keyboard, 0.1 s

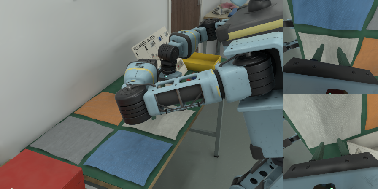R 98 645 1234, 0 100 1, -83 -1 56, 43. L 2 646 1069, -1 100 0, -81 -1 58, 43. Base. Camera 721, -2 46 89, 100 4 0

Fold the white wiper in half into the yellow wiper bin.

R> a1 f5 s1 q2 L> d1 f3 q2
